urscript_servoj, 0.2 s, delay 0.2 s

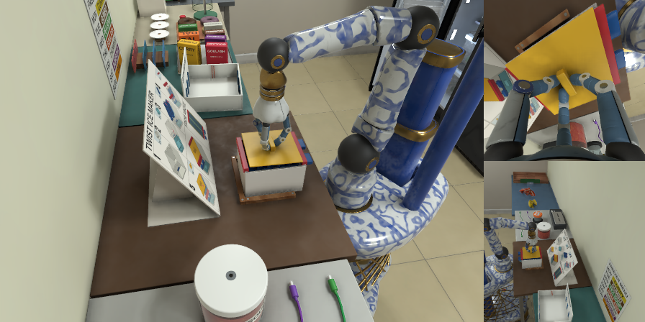R joints 8 -20 -23 121 -8 78 -120, 258 -156 138, -1 1 -100, -3 100 1, 18, tips 0 -16 146, 16 9 147, -14 7 146. Torso joints 396. Base. Camera 748 353 731, -45 -57 -69, -79 62 -1
servoj([0.1325, -0.3493, -0.4031, 2.1149, -0.1336, 1.3601, -2.0893])
rq_move(223)
set_thumb([0.000, -0.016, 0.146])
set_index([0.016, 0.009, 0.147])
set_middle([-0.014, 0.007, 0.146])
set_torso([0.396])
set_base([0.000, 0.000, 0.0000])

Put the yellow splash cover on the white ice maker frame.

servoj([0.1321, -0.3471, -0.4027, 2.1182, -0.1386, 1.3546, -2.0914])
rq_move(249)
set_thumb([0.000, -0.014, 0.145])
set_index([0.010, 0.006, 0.144])
set_middle([-0.010, 0.008, 0.144])
set_base([0.000, 0.000, 0.0003])
